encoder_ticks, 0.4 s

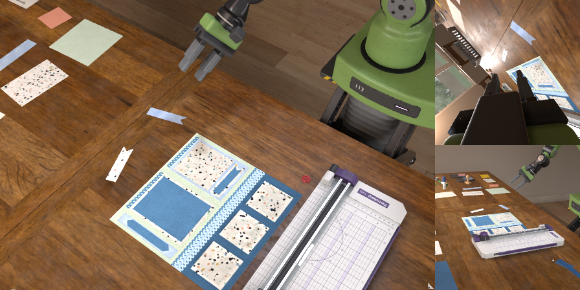R joints 88 45 38 125 -9 -18 59, 359 -335 165, 71 -24 -67, -50 49 -71, 38. Torso joints 196. Camera 984 236 957, -48 -39 -79, -61 79 -2
3050,2557,2481,3468,1948,1846,2721,38,196

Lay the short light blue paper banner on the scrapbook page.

2811,2572,2397,3388,2209,1726,2639,38,196
